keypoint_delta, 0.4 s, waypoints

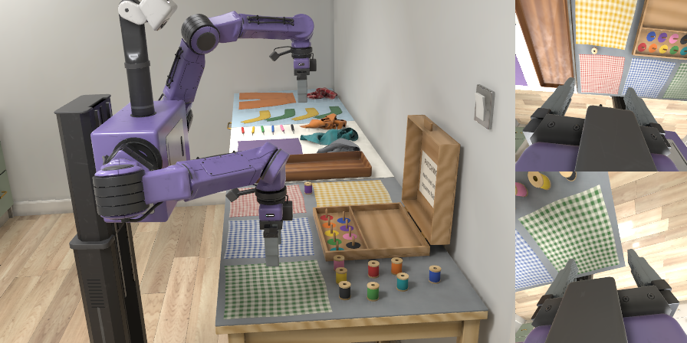R 5 610 1162, 0 100 0, -8 0 -100, 94. L 124 404 1823, 0 100 0, -8 0 -100, 94. Base. Camera 762, -2 34 94, 100 5 0

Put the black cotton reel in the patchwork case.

R500500499499498502500501502 L500499500 B599504542
